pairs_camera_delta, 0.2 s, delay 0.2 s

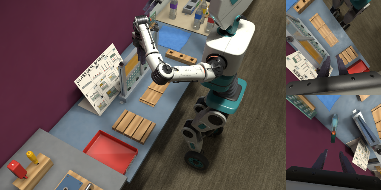R 20 -621 1863, -62 60 51, 20 74 -64, 50. L -6 -199 1450, 1 64 77, 51 66 -55, 26. Base. Camera 2108, -1 -64 -77

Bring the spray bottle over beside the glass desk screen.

R: position x=-4 y=+22 z=+40 rotation rx=+0.0 ry=-3.2 rz=+0.1 | L: position x=+0 y=+0 z=+0 | base forward=+0 left=+0 turn_left=+0.0
